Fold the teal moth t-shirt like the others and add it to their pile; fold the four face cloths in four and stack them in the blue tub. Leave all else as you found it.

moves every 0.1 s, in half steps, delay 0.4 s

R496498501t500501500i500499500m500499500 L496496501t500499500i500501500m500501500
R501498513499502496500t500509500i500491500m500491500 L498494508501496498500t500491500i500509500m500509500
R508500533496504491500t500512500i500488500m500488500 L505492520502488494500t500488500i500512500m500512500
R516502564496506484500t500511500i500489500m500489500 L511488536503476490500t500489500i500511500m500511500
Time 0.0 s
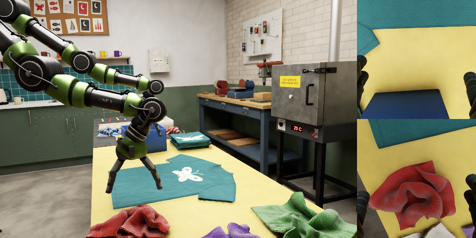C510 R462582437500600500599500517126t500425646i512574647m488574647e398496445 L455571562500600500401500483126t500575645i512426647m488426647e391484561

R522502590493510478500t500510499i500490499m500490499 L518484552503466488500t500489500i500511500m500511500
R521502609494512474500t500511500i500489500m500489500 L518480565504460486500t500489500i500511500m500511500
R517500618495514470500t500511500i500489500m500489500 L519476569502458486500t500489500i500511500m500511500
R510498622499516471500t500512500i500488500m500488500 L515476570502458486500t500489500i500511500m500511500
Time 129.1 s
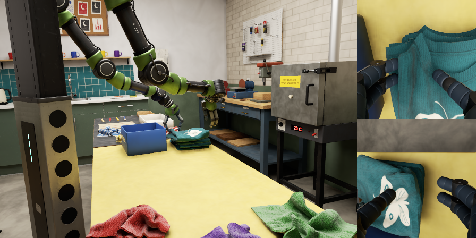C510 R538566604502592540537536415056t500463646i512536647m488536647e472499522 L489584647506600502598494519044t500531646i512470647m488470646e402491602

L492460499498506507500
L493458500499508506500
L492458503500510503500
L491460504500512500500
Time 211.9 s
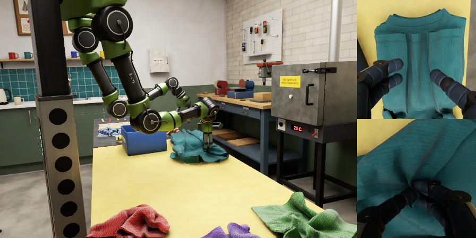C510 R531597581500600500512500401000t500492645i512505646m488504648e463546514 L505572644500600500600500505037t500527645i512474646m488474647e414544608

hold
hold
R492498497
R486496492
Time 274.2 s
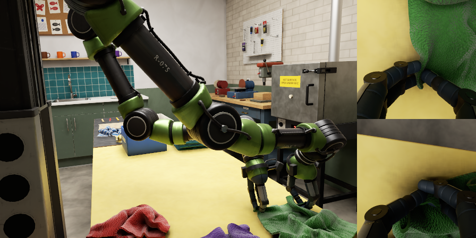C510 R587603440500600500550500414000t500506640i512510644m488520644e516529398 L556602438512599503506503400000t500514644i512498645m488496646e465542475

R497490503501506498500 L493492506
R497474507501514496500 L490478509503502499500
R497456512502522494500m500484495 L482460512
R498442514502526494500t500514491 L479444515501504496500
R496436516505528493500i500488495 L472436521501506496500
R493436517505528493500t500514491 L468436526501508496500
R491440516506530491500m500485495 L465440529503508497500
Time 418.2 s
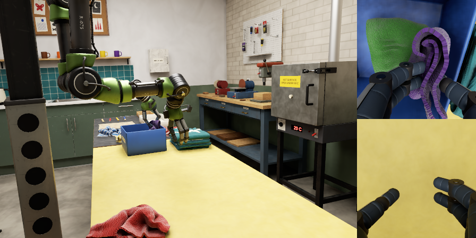C510 R496569522514599504553496415046t500468645i512531647m488531647e421505466 L456573627504600501594496534003t500524643i512505644m488503645e372505564

L474534492502498490500
L472534491501498491500
L472532491501500491500
L471532489503500492500
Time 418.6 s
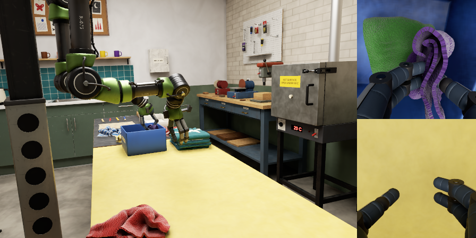C510 R496569522514599504553496415046t500468645i512531647m488531647e421505466 L453580626509600502594491534003t500524643i512505644m488503645e369505562

L471530489504500491500
L471528489504498491500
L472528488m500516491
L475524490501500496500
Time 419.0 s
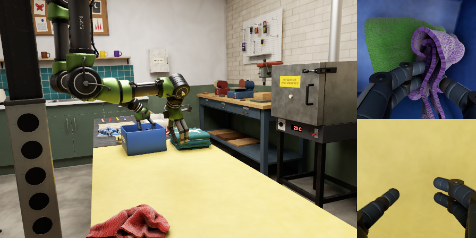C510 R496569522514599504553496415046t500468645i512531647m488531647e421505466 L449585625514599504593486534003t500524643i512505644m488503645e367505559

L481520492
L485514494501500498500
L491508496501500498500
hold
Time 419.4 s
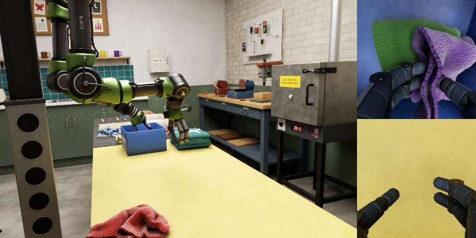C510 R496569522514599504553496415046t500468645i512531647m488531647e421505466 L444591623519598506592481534003t500524643i512505644m488503644e364504555

hold
hold
hold
hold
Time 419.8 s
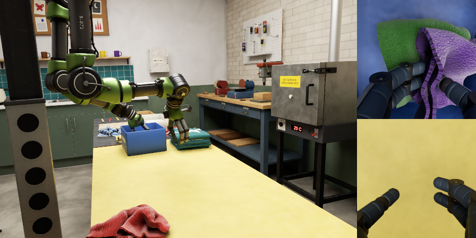C510 R496569522514599504553496415046t500468645i512531647m488531647e421505466 L442593622520598506592479534003t500524643i512505644m488504645e364504554

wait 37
L497500498
L494502498499500502500
L491502496
L488502496499500504500
L489502495
L490502498499500504500
L492502497
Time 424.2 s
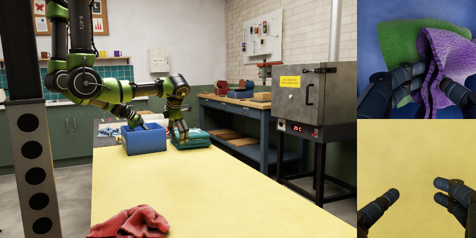C510 R496569522514599504553496415046t500468645i512531647m488531647e421505466 L441594622520598505592480534003t500524643i512505644m488504645e364504554

hold
hold
hold
hold
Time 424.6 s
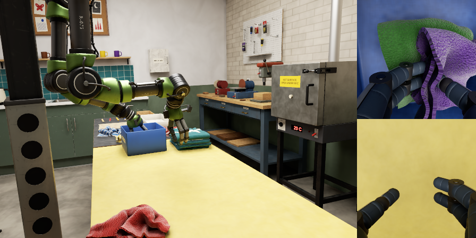C510 R496569522514599504553496415046t500468645i512531647m488531647e421505466 L440594621518598505592482533003t500524643i512505644m488504645e363504553

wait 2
L496500499499500502500t500479493i500513493m500514492
L494498498499500504500t500487496i500499498m500500497
L494498498t500500501i500477503m500478502
L494498498499500504500t500507502i500472502m500471502
L494498498499500504500t500510502i500467501m500473501
L494496498499500504500t500511502i500478500m500478500
L496496499499500504500t500509502i500488500m500485500
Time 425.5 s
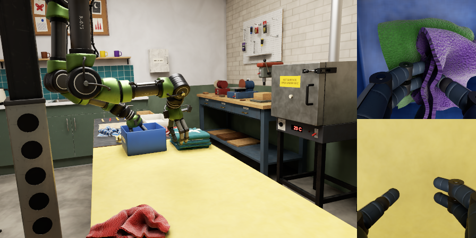C510 R496569522514599504553496415046t500468645i512531647m488531647e421505466 L439594621516599505593483534005t500524643i512502644m488501645e363504553

L496496499499500504500i500497500m500492500
L496496499498500503500t500505501m500499500
L496496499498500503500
L494496498498500503500t500502500
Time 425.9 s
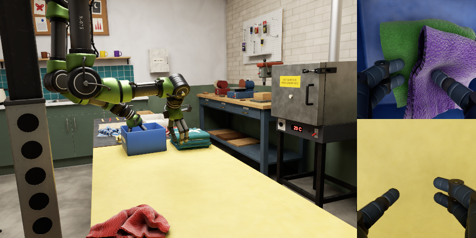C510 R496569522514599504553496415046t500468645i512531647m488531647e421505466 L438593621514599504593485534040t500530645i512472646m488474646e363504553

L494496498499500504500t500501500
L494496498499500504500t500499500
L497496498498500506500t500498500
L497492498498500506500t500497500
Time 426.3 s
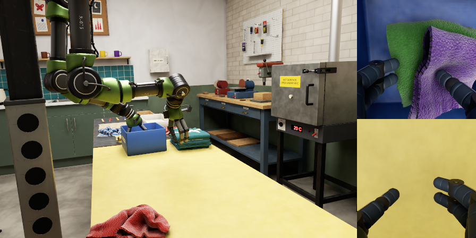C510 R496569522514599504553496415046t500468645i512531647m488531647e421505466 L437593621512599503593488534050t500536646i512469646m488468646e363504553

L497486498497500508500t500496500
L496478499498500510500
L496470499496500512500t500497499
L496466499t500497499
